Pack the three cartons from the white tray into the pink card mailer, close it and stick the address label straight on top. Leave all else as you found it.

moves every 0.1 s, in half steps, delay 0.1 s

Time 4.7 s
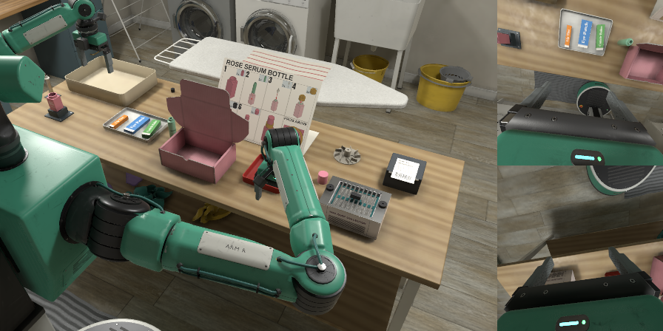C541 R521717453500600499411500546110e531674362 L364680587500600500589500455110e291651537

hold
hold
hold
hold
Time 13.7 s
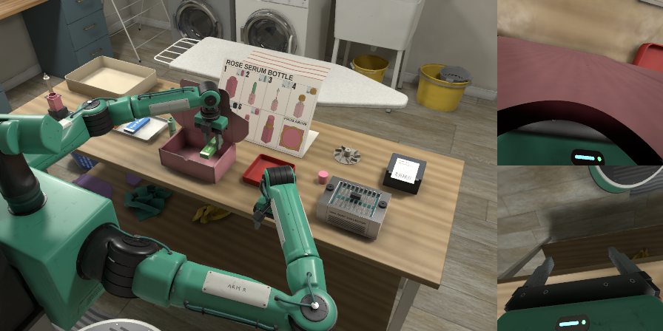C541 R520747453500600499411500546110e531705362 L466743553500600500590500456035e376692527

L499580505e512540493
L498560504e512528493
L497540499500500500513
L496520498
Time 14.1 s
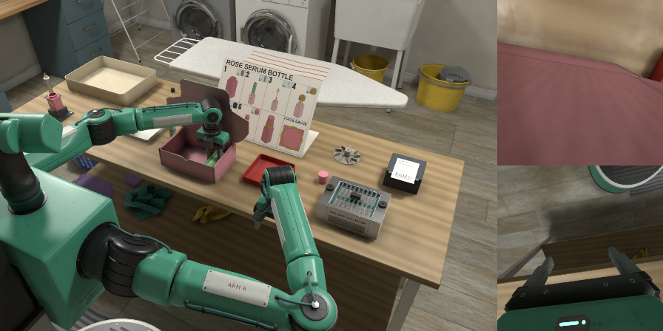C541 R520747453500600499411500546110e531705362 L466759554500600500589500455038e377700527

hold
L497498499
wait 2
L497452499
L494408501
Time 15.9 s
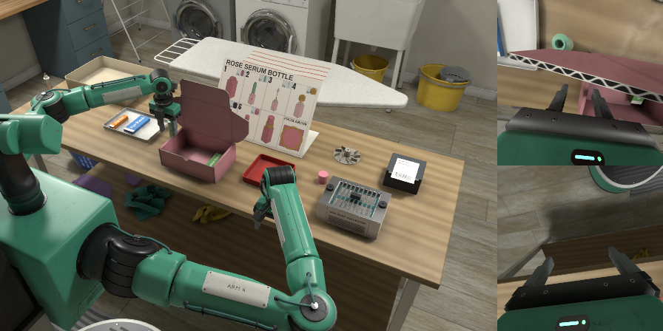C541 R520747453500600499411500546110e531706362 L419740575500600500589500455048e332693542

L416506563e452502501
L421510572500500500518e466504501
L426514579e477506500
L432514582e494504501
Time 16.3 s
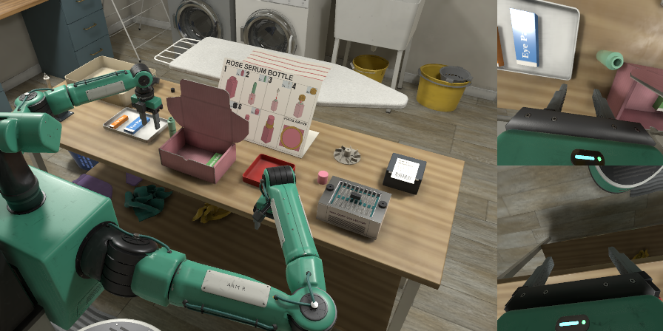C541 R520747453500600499411500546110e531705362 L400741588500600500589500455062e320694543

L434514585e504506500
L436514581e513502502
L443512573
L452510561
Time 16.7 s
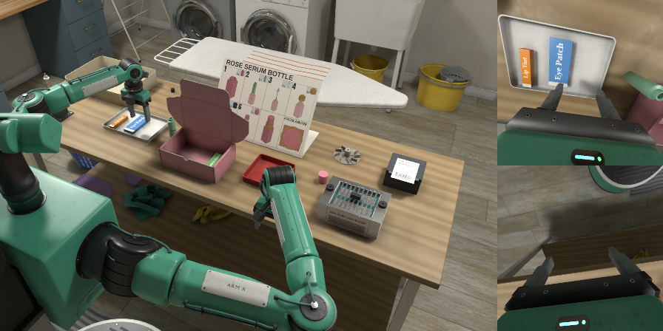C541 R520747453500600499411500546110e531705362 L386745607500600499589499455066e319695543

L465506544
L480502526
L492500510
hold
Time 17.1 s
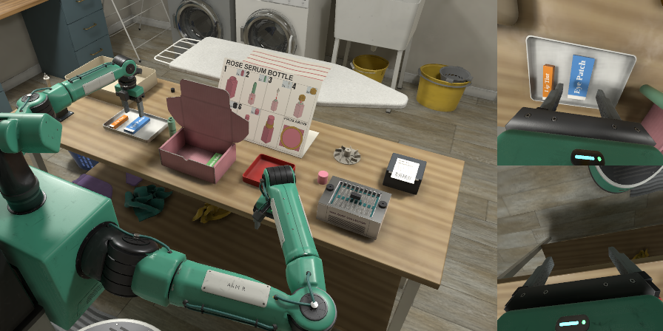C541 R520747453500600499411500546110e531705362 L378747617500600499589500454066e322695543

hold
L500532500
L501566502
L500570500
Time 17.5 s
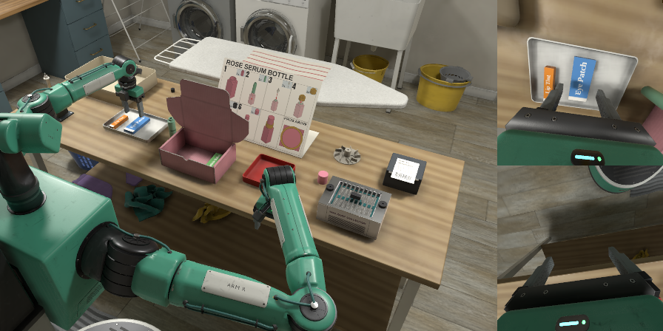C541 R520747453500600499411500546110e531705362 L378749617500600500589500455066e322696543

L499550498
L498526497
hold
hold
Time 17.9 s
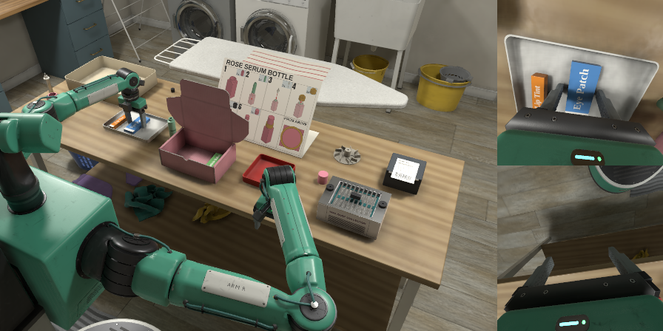C541 R520747453500600499411500546110e531705362 L378761617500600500589500455066e323702542

L497498499500500500480
hold
L499498498
hold
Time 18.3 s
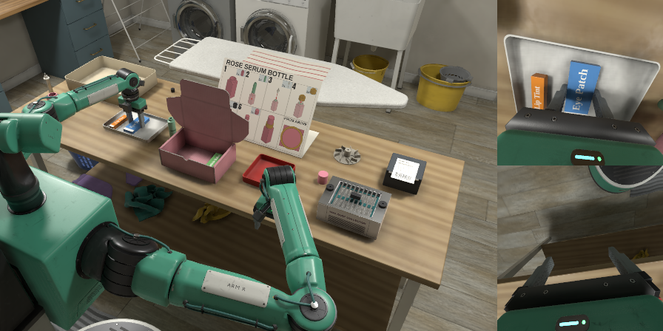C541 R520747453500600499411500546110e531705362 L378761618500600500589500455049e323702542

L499490498
L500454496
L504420486e494462501
L516418460e479460500
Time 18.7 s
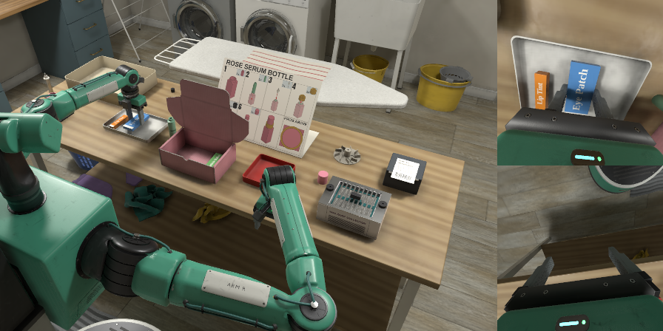C541 R520747453500600499411500546110e531705362 L379755617500600500589500455049e323701543

L529436434e469472499
L537454420
L540462414
L542464410
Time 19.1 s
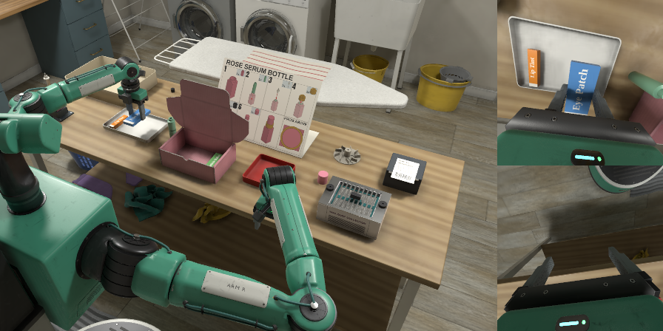C541 R520747453500600499411500546110e531705362 L386742603500600500589500454049e316694543

L542466410
L551470417e509488499
L562476424e532488502
L575486435e553494504
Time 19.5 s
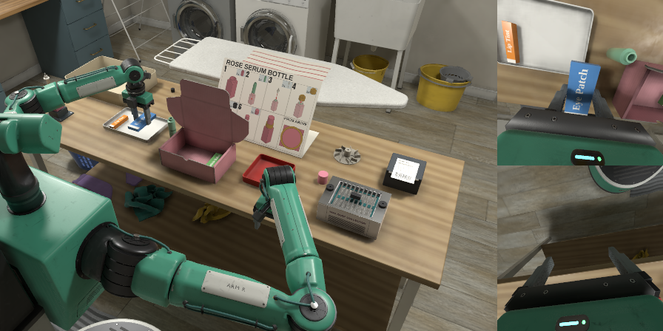C541 R520747453500600499411500546110e531705362 L396736585500600500589500455049e314692542

L586496445e566500501
L588502453e576500499
L590504456
L591502458
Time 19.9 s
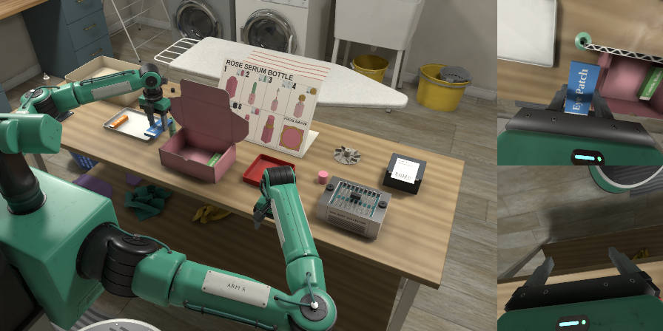C541 R520747453500600499411500546110e531705362 L415735574500600500589500455049e327691543

L590504456
L589504457
L590504459e587498479
L576502464e580494478
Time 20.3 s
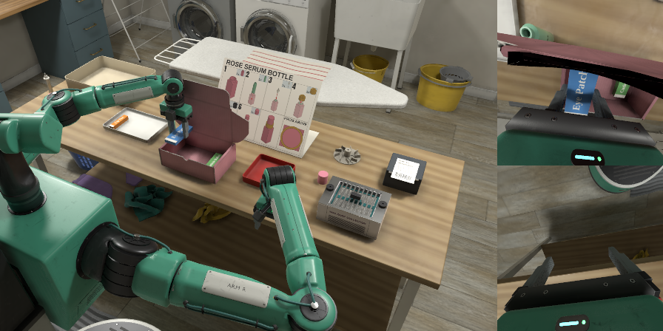C541 R520747453500600499411500546110e531705362 L436737565500600500589500455049e345691540

L563500470
L542500477
L524500486
L509500495
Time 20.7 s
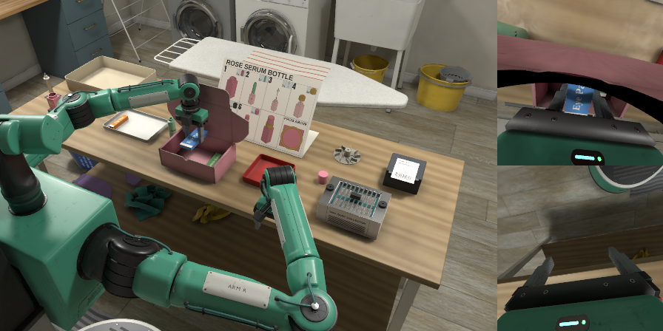C541 R520747453500600499411500546110e531706362 L449737559500600500589500455049e358691536

hold
L497498499
hold
L497504499
L497536502
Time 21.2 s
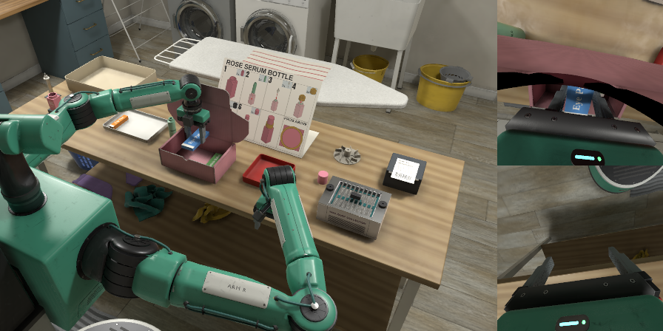C541 R520747453500600499411500546110e531706362 L450737559500600500589500455049e360691536

L497572502
L497588502e503546498
L497584502e505542497
L498564501e504530495
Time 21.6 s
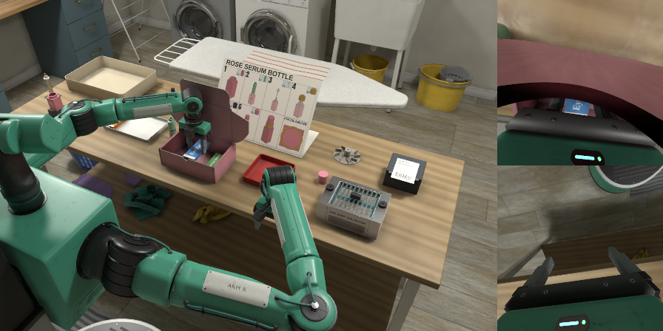C541 R520747453500600499411500546110e531705362 L449753560500600500589500455049e360698536

L497544499500498500513
L497518499
hold
hold
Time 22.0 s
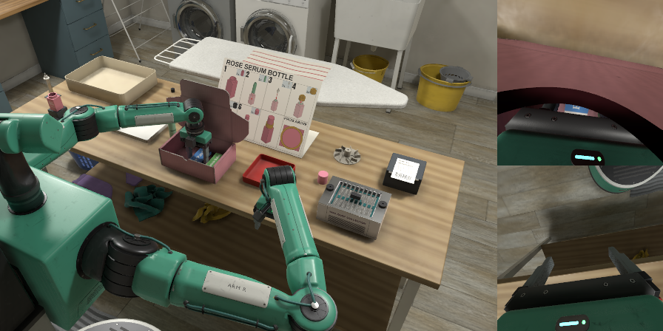C541 R520747453500600499411500546110e531705362 L449761560500600500589500455062e360703535

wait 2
L497452499
L496408500
L479396508
L456412516
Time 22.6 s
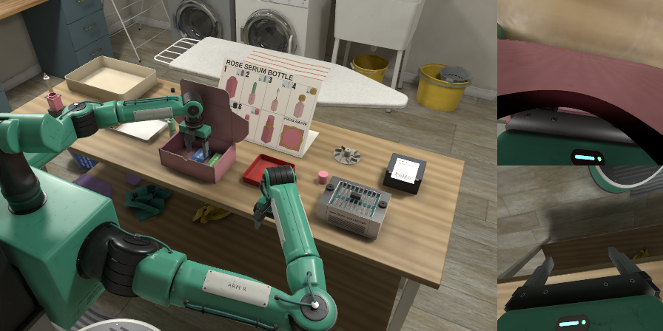C541 R520747453500600499411500546110e531705362 L449752560500600500589500455062e360698536

L429446533e444472519
L409478542e420488522
L399498545e414500520
L399500545500502500500
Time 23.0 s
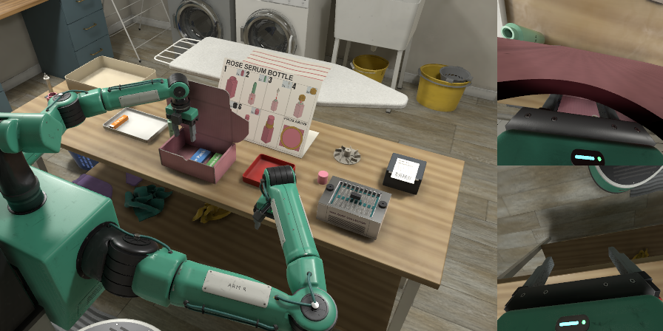C541 R520747453500600499411500546110e531705362 L436739567500600500590500455062e347692540

L400498547
L400498547500500500500
L402502551e430502504
L405504556500500500476e438502501
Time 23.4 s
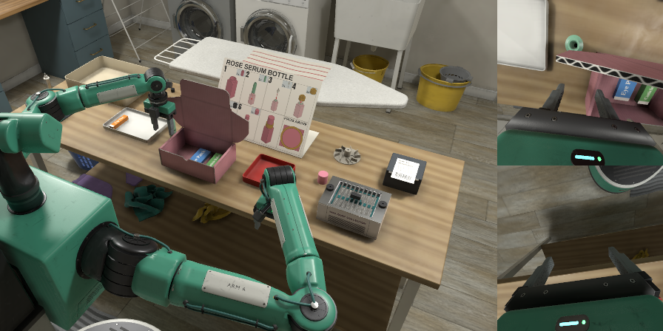C541 R520747453500600499411500546110e531705362 L414740577500600500589500455062e328693543

L411506562e445502497
L413510565500502500500e454504497
L415510568
L416512570
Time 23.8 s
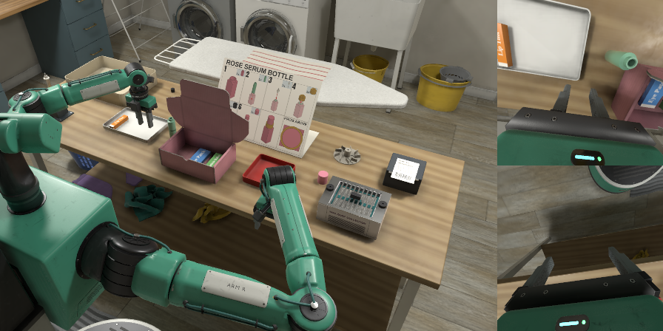C541 R520747453500600499411500546110e531705362 L395741590501600500589499454038e315693542

L416512570
L418510569500502500500
L416510570e493500500
L419510568503502501500e497498499
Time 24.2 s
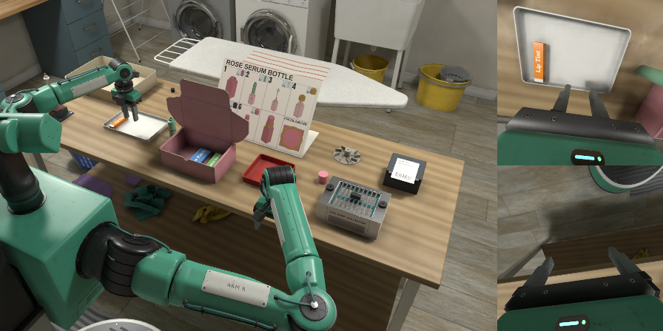C541 R520747453500600499411500546110e531705362 L377744605501600499588499453038e309695542

L427508561503502501500e505498501
L437508551
L456504535
L474502520
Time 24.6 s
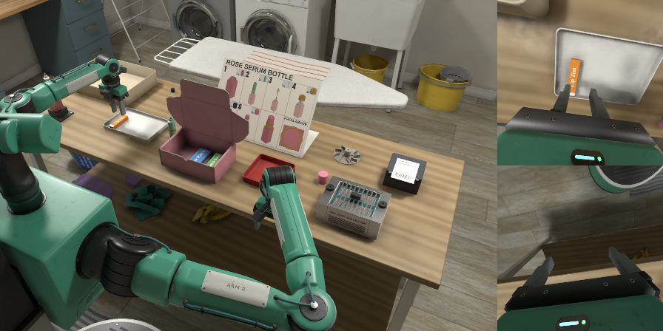C541 R520747453500600499411500546110e531705362 L361746619500600500588499452038e308695542

L488500507
hold
hold
L499498498
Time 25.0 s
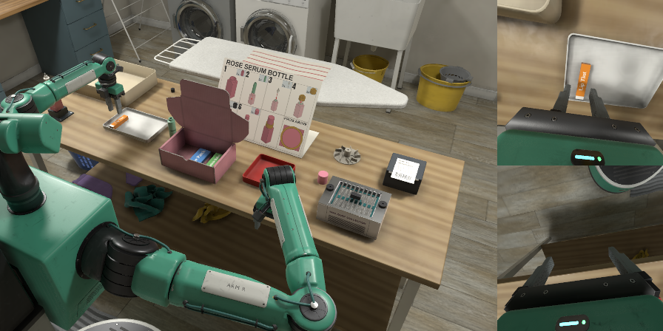C541 R520747453500600499411500546110e531705362 L357747622500600500588500452038e309695542

L499504498
L503530494
L507558489
L505564492
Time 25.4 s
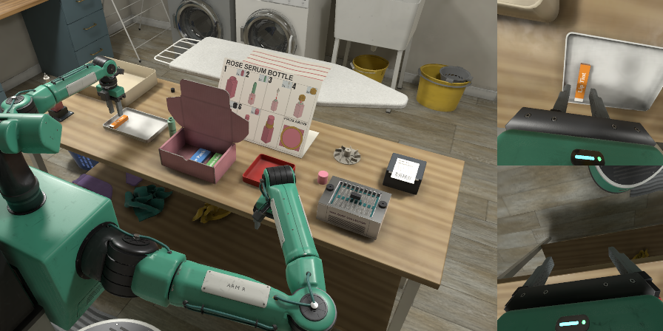C541 R520747453500600499411500546110e531705362 L358752621500600500588500452038e309696542

L501550497
L499528498
L498508497
hold
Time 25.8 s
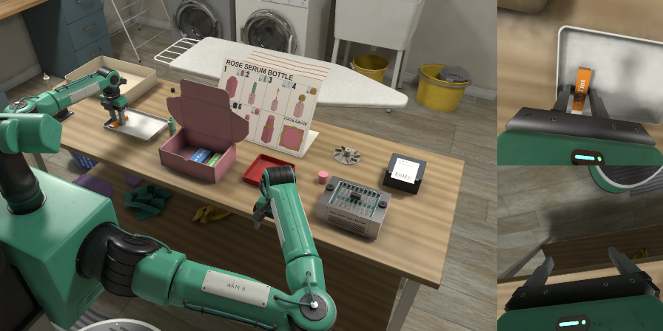C541 R520747453500600499411500546110e531705362 L358761621500600500588500452038e309702542

L499496498500500500480
hold
L499498498
hold
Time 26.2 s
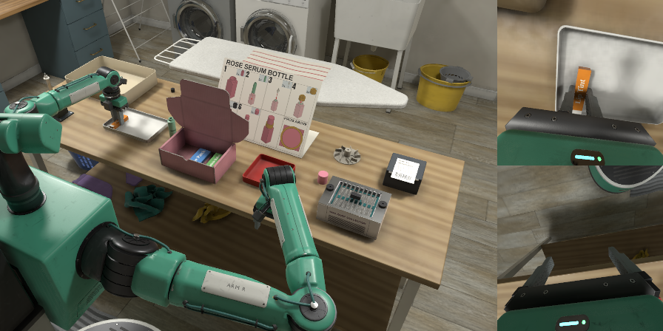C541 R520747453500600499411500546110e531705362 L359761620500600500588500452021e309702542

L498490497
L501452495
L511416487e502460503
L535418461e497460502
L558444436500498500500
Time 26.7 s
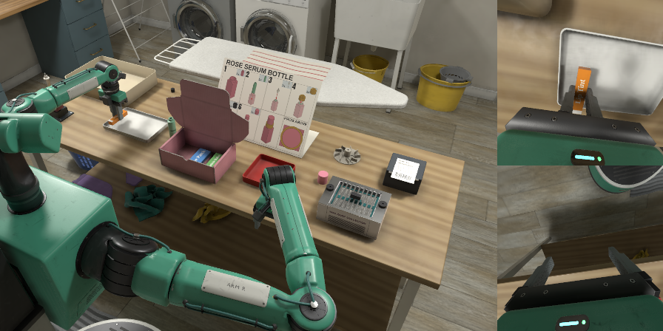C541 R520747453500600499411500546110e531705362 L360752619500600500588500452021e308698542

L569462424
L572468421
Re501504506 L573470420497498499500e513490502
L573470420e524488505
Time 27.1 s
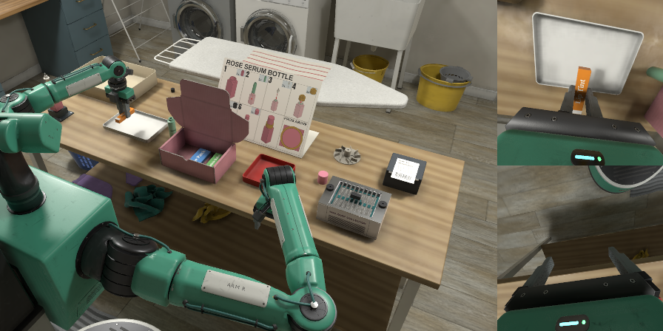C541 R520747453500600499411500546110e531705362 L374742605500600501588500453021e306694541

L574472421500498500500e528492504
L575474423e535492505
L581480429e550492506
L588486437e560492504
